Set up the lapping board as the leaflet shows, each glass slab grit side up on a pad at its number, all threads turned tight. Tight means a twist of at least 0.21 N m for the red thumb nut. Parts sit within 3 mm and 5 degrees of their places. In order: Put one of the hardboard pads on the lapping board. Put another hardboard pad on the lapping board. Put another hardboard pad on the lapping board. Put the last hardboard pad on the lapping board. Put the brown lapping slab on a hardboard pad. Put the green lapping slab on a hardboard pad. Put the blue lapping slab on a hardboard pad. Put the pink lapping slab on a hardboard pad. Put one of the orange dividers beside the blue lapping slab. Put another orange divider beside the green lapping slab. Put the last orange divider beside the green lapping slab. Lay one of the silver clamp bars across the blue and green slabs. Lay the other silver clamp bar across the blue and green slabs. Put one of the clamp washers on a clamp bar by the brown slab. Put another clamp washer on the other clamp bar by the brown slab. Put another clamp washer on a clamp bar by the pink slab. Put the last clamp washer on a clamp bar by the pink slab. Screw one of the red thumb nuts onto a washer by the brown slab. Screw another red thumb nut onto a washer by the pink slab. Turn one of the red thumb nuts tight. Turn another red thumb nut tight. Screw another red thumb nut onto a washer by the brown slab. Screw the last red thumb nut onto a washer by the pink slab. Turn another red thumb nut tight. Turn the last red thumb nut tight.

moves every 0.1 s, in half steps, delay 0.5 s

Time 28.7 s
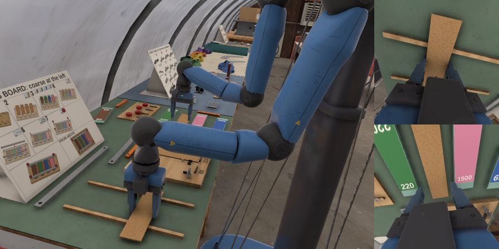C522 R508623567500600500598500479070e575576524 L486629406500600500402500520053e565573413

L501472503500502500500
L503448511500508500500
L504430521500516500500
L509436546500536500500
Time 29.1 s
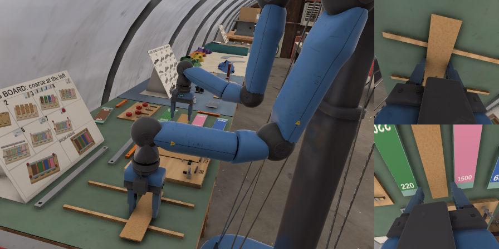C522 R508623567500600500598500479070e575576524 L486629406500600500402500520053e565573413

L514454570500554500500
L517476580500560500500
L516492582501562498500
L517500580501564498500
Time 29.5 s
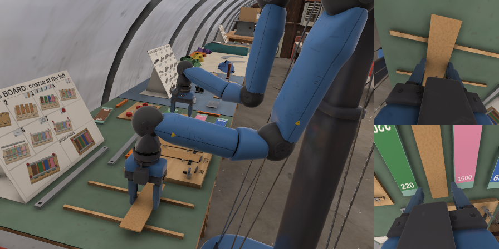C522 R508623567500600500598500479070e575576524 L486619408500600500404500526053e565573414

L517500580501562498500
L517500580501562498500
L517500580500562500500
L516500582502562501500
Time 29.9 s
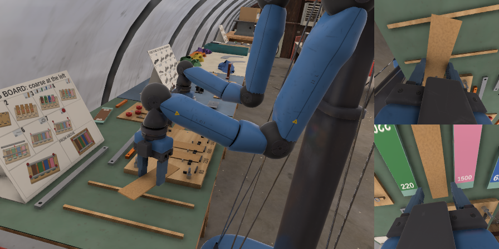C522 R508623567500600500598500479070e575576524 L489612424500600500424500565053e566574417

L516500582503562499500
L515500579501560498500
L516504575500558500500
L512520561502548501500
